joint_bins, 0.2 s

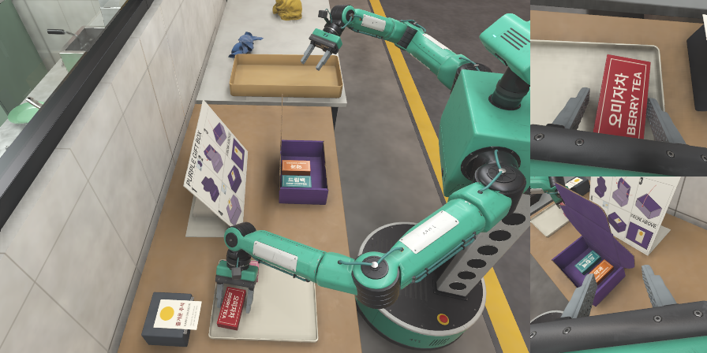R joints 84 62 -61 103 -68 62 -22, 627 -237 1126, 38 72 -58, 88 -47 0, 60. L joints 79 49 -93 67 -126 91 115, 684 577 804, -4 60 -80, 100 6 0, 73. Torso joints 555. Base. Camera 480 960 1801, 18 -66 -73, -97 -25 -1

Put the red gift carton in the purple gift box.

128 128 128 128 128 128 128 139 128 128 128 128 128 128 128 116 128 128 128 128
